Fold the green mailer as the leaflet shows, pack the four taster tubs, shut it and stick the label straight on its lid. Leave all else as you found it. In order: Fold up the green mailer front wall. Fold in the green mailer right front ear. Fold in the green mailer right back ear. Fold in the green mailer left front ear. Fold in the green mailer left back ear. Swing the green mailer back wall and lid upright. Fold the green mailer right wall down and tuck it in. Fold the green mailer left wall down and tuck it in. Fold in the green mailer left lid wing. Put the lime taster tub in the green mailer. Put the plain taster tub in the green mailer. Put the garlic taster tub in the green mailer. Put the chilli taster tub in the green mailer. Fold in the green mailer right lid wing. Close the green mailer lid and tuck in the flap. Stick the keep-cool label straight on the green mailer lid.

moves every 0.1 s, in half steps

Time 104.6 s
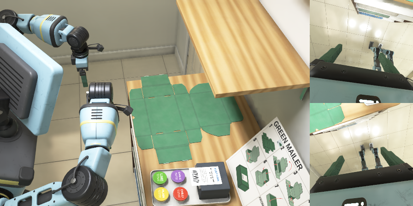C546 R457738442501600500515500401110e453698366 L423751533501600500514500401110e349697556

hold
R500492500e505508503 L500492500
R498476500500500498500e510516508 L500476500e500494506
R498460500e509510512 L500460500500500498500e499488511
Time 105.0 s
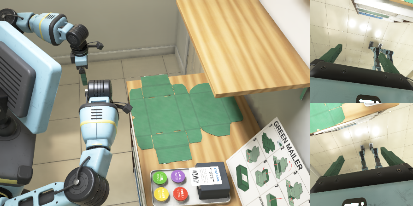C546 R457736442501600500515500401110e454699367 L423749533501600500514500401110e349696556

R498454500e505498511 L500456500e498474509
R500462500e500490508 L498462500e501464506
R502480500e501500506 L500478500500500502500e505474505
R504498501500500502500e503514505 L502496500e507492502
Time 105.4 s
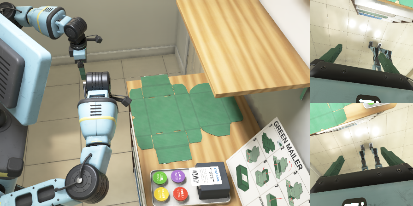C546 R457728442501600500515500401110e455698369 L422740533501600500514500401110e349690558

Re503516503 Le504504501
R500500500 L500500500500500500500
hold
hold
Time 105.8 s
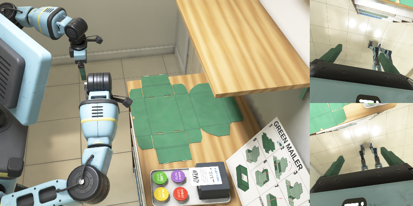C546 R457728442501600500515500401110e455700370 L422741533501600500514500401110e349690558

R500500500
B502503500
B504508501
B506512501
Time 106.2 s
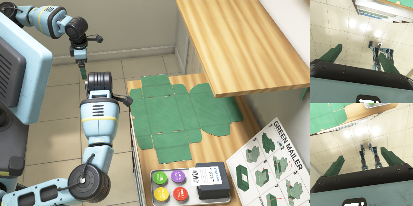C546 R458728444501600500515500401110e456700371 L423741535501600500514500401110e350690560

B508517501
B510521502
B512525502
B514528503
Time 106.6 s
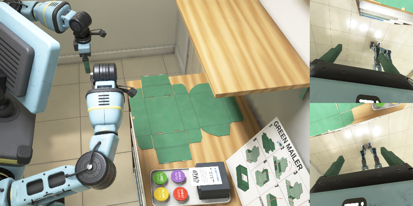C546 R461728455501600500515500401110e459700381 L426741546501600500514500401110e352690569

B515531503
B516533503
B517535503
B518536503
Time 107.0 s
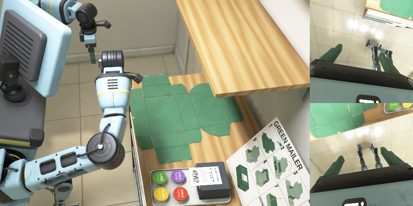C546 R466728472501600500516500401110e464700397 L430741562501600500515500401110e355690584

B519536503
B519537503
B518536503
B517535503
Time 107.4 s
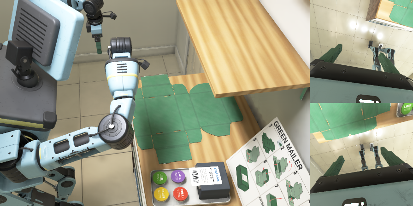C546 R471728488501600500517500401110e470700416 L434741578501600500516500401110e360690601

B516534503
L500500500 B515532503
B514528503
B513525502
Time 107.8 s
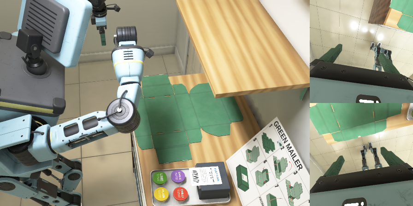C546 R475728506501600500518500402110e475700432 L437741596501600500517500401110e363690616

B511522502
B509518502
B506513501
B504508500
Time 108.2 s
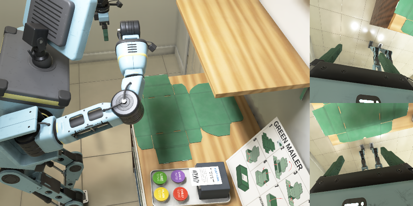C546 R477728514501600500518500402110e478700441 L439741603501600500517500402110e365691625

B502504500
hold
hold
hold
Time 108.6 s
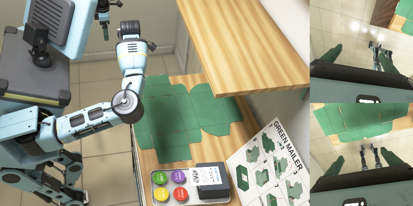C546 R477728514501600500518500402110e478700442 L439741604501600500517500402110e365690626

hold
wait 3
L503502503500500498500
L507506504501500496500
L510510506502500493500
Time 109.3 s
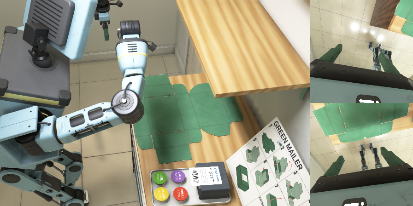C546 R477728515501600500518500402110e478700442 L440741605503600500517500402110e365691626

L512512507502498491500
L515512511501498487500
L519514512502500485500
L523516511502502485500
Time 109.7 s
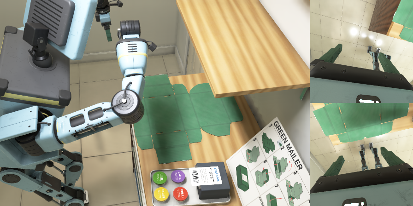C546 R477728515501600500518500402110e478700442 L443744607511599502518499402110e364696628

L527518510502500483500
L533518508503500481500
L536518505505502478500e496536509
L542518502504506476500e499544511
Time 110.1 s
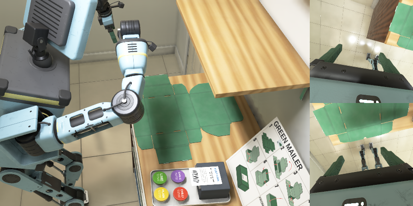C546 R477728514501600500518500402110e478700442 L450748609525597504517499401110e363703630

L549516498503506472500e504546509
L554514493503508472500e511548510
L560510485505510470500e515546509
L564504476504512468500e521548509
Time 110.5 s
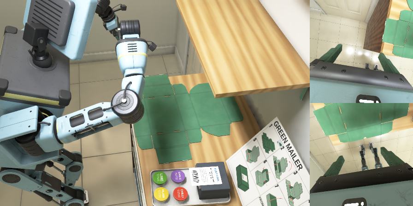C546 R477728515501600500518500402110e478700442 L462751607546589504511499401110e366713632

L569498464506514466500
L573488455507518461500
L574486442505522462500e536540503
L575472428506524459500e546534501
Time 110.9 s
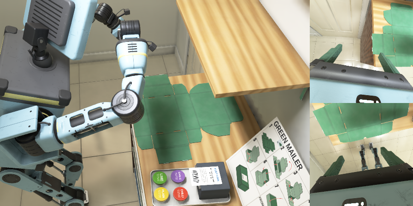C546 R477728515501600500518500402110e478700442 L475750599565576501500501400110e373724633

L575458411509528454500e553534499
L570448400511534452500e557528496
L568432392519544446500e558522494
L562420400535550440500e554516493
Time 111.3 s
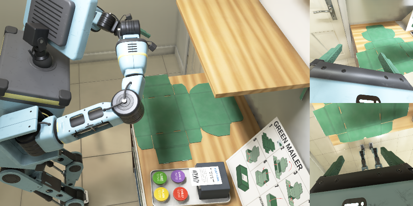C546 R477728515501600500518500402110e478700442 L493738576588545484474517405110e386731632

L551420421548548437500e540508494
L539426449554542437500e524502496
L527436469559536438500
L519446479561530439500
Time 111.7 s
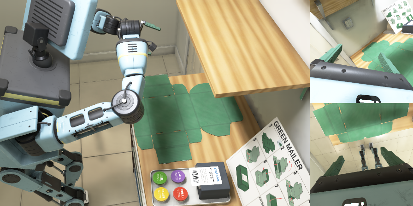C546 R477728514501600500518500402110e478700442 L502722563593511465466565432110e393732630

L512452481562526441500
L506458482562524441500
L501464479563522439500
L495470479563520437500
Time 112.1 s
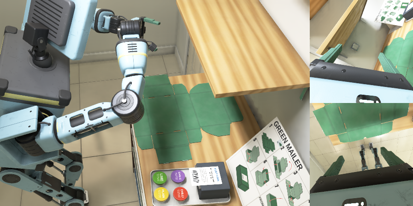C546 R477728514501600500518500402110e478700442 L503713560587493451491595471110e395731630

L488478476563518437500
L484486475562518435500
L479496474562518435500e510502498
L475506475560518434500e510496498
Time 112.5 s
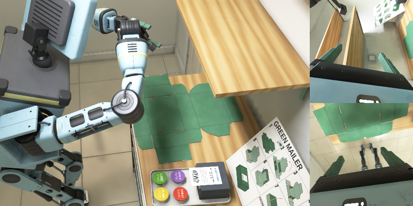C546 R477728515501600500518500402110e478700442 L500709553569481430544587520110e396732630

L471510474559520432500e510496498
L465522466561524429500e514496497
L458536455561530429500e521498495
L449548445562538427500e529496493
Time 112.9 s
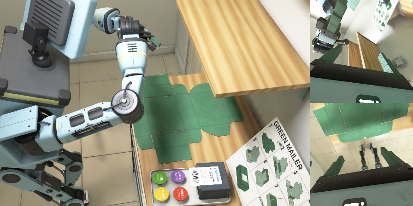C546 R477728515501600500518500402110e478700442 L493713547549484414581544538110e399731629

L443562438563544431500e535490491
L443570436561546438500e542488487
L447574443557548447500e544488485
L452576456552548454500e545484483
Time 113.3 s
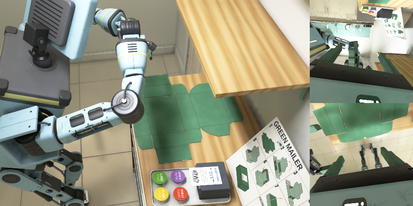C546 R477728515501600500518500402110e478700442 L481727534516511402598483514110e408729626

L460578471551546458500e541480484
L465578484552544462500e543480481
L473572499551542465500e537478483
L482568509548542468500e533478484
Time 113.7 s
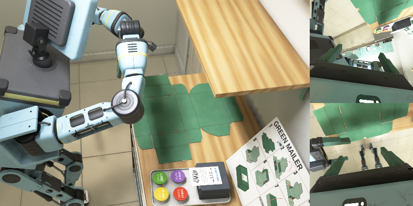C546 R477728515501600500518500402110e478700442 L472744529492547412585457469110e417725622

L488562517546540470500e533478482
L494556526545536472500e529478483
L502548533543534475500e527476483
L505540536542532479500
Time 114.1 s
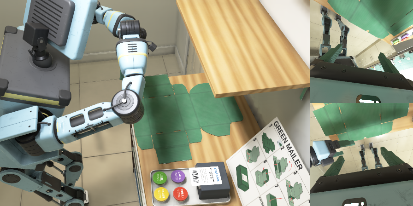C546 R477728515501600500518500402110e478700442 L470759534483579441557459429110e424720618

L509532537541530482500
L512526538537526483500
L513518536533524485500
L515512535532522486500
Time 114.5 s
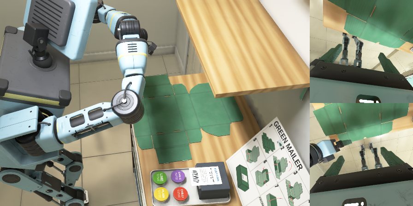C546 R477728515501600500518500402110e478700442 L473765543485594469535476410110e428716615

L516508531528518489500
L514506530525516492500
L513502526523512492500
L512500522519510493500
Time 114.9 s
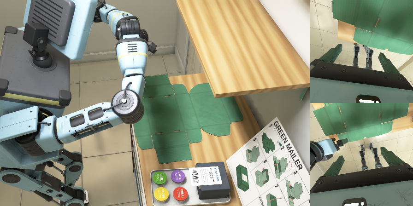C546 R477728515501600500518500402110e478700442 L476766549490599489522492403110e431713612

L508498517515508494500
L507500513509506496500
L504500509507504496500
L501500504504502499500
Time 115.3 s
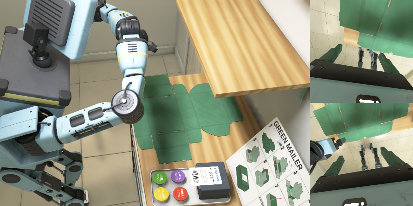C546 R477728515501600500518500402110e478700442 L478766552493600498517500402110e432711611

hold
hold
R483542488502500491478e502486468 L538516486499500504500
R463584474502500483460e505482445 L575532471500500506500
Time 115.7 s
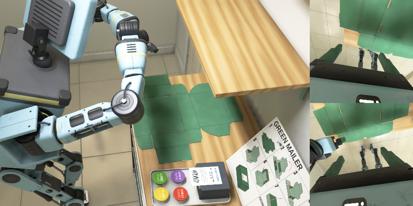C546 R476732514504600501518500402110e478699439 L481767552492600498517500401110e434712609

R458600463504500483460e509502452 L588540464500500508500
R458596465504502483460e510524465 L590540463498500509500e563520422
R455596468504502483464 L588540466498500509500
R455592470503500481460 L587536468498500507500
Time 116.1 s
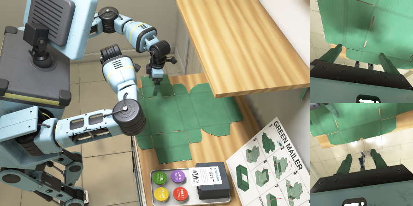C546 R466753507518598503517500402052e480702431 L500775544485599497517500401110e448716592

R460588473502500483470 L575538471500500506500
R467574475503500487500 L568530475499500504500
R467572475503500487477 L556524478499500504500
R463582474504500483500 L530514488
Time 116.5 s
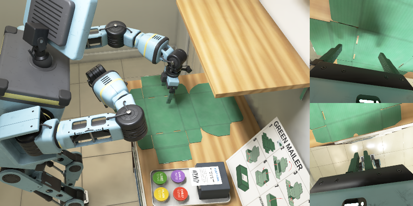C546 R460769501528596505517500401015e481710432 L514782538480598496517499401110e457722572

R463578474504500484500
R478544485502500491500 L500500502
R493512496
hold
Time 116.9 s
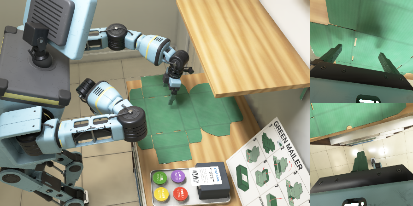C546 R454782497537593507517500401000e482715436 L516783537479598496517500401110e457723570

hold
hold
L499518496
L498534492
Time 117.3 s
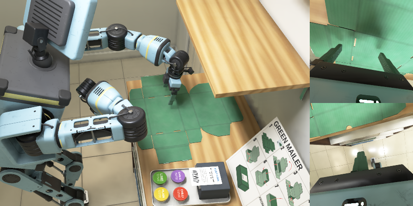C546 R454782497537593507517500401000e482715435 L516784537480598496517500401110e458723570

L498532492
L501518498
L500514500
L500512502
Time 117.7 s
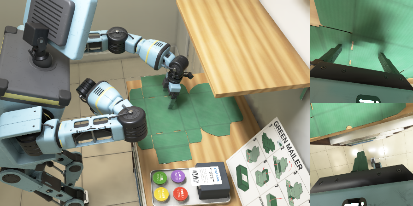C546 R454782497537593507517500401000e482715435 L516789536479598496517500401110e458726568

L500512502
L498514500
L487514499
L475514498
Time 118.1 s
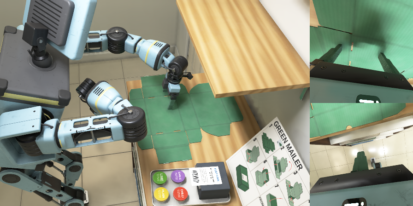C546 R454782497537593507517500401000e482715435 L516790536480598496517499402110e457726570

L464514497
L460514496
L460514496
L462514495
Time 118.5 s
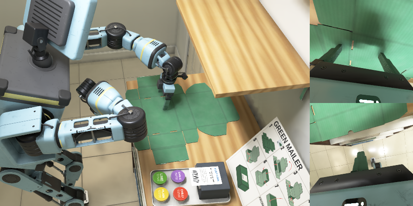C546 R454782497537593507517500401000e482715435 L509790535481598496518499402110e455726577

L460514496
L462514497
L475518498
L490520500
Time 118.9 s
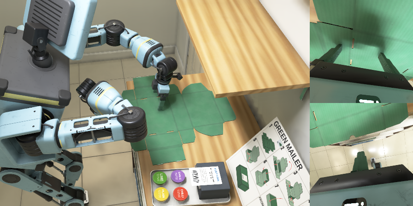C546 R453782497537593507517500401000e482715435 L504790535482598496518499402110e453725582

hold
hold
hold
R525522502503498481500 L494524500
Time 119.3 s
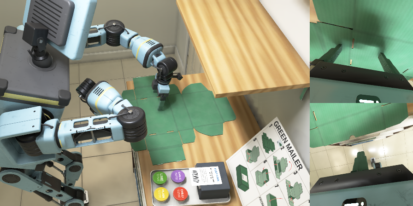C546 R454782497539592507517500401000e482715435 L504790535481598496518499402110e453726582

R546542501505496464500 L494528500
R549548500507496463500
R546546503507496471500
R542544504504498483500
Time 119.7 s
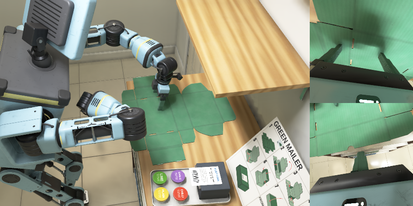C546 R463791497558580512520500402000e481719439 L504790535481598496518499402110e453726581

R536538505
R531512507
R524484506
R519466503
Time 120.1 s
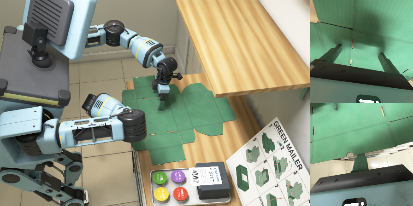C546 R469793498560579512520500402000e481720438 L504790535481598496518499402110e454726581

R521460503
R528458505
R533458508
R542458510500500502500
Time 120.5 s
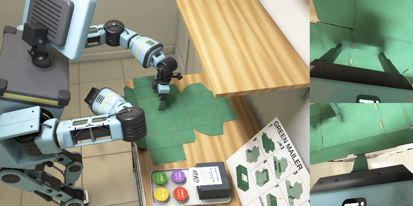C546 R474785499560579512520500402000e482713434 L504790535481598496518499402110e454726581

R546462509499500504500
R552468510498502507500e499468471
R559474512498502507500e497474480
R565486515
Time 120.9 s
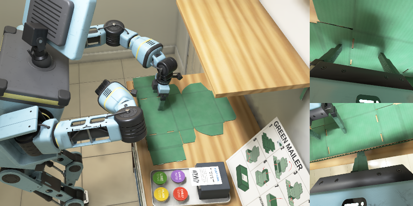C546 R484778502556582511520500402000e481707429 L504790535481598496518499402110e454726581

R565504513
R560518510
R551526508
R537524507
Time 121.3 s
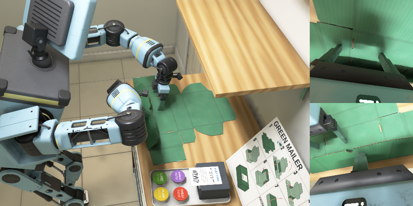C546 R494781503556582511520500402000e482709428 L504790535481598496518499402110e454726581

R524520504
R519516503
R519516503
R521518503
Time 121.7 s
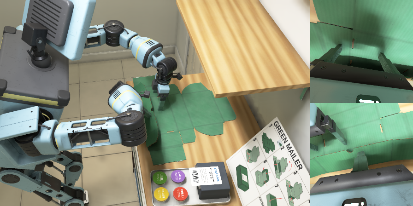C546 R496783504556582511520500402000e482711428 L504790535482598496518499402110e454726581

R521520503
R524520504
R524524504
R524528504
